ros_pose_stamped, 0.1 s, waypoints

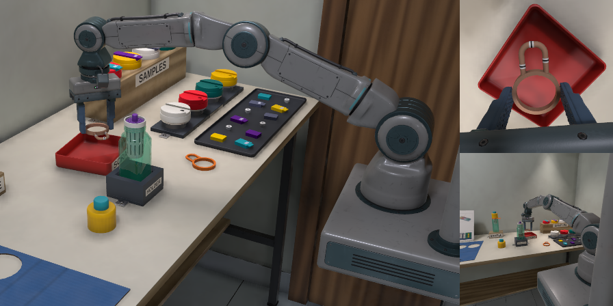R 761 90 86, -1 1 -100, 66 75 0, 57. Base. Camera -27 1347 746, 30 -85 -44, -93 -36 6
pose: {position: {x: 0.7606, y: 0.0898, z: 0.0861}, orientation: {x: -0.354, y: -0.935, z: -0.002, w: 0.006}}
gripper: {position: 0.0571}
base: {forward: 0.0000, left: 0.0000, turn_left: 0.000}

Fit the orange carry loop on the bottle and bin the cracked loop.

pose: {position: {x: 0.7641, y: 0.0868, z: 0.0612}, orientation: {x: -0.394, y: -0.919, z: -0.003, w: 0.003}}
gripper: {position: 0.0538}
base: {forward: 0.0001, left: 0.0000, turn_left: 0.000}
